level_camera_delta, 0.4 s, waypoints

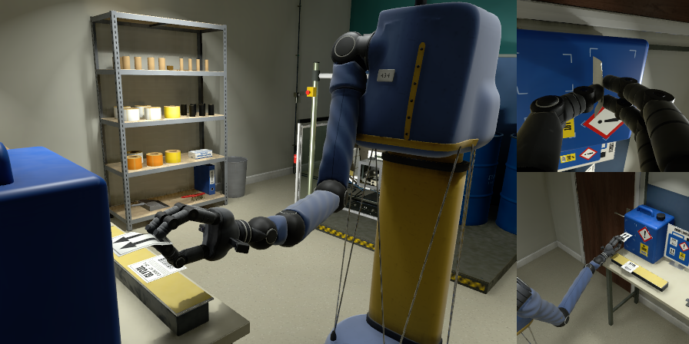R -175 284 636, -70 -26 -66, 19 -97 18, 0, tips 0 -10 176, 15 9 178, -15 8 178. Base. Camera 482, 0 25 97, 100 -1 0

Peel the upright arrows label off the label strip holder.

R487526487502501497500t500505497i500496498m500495498
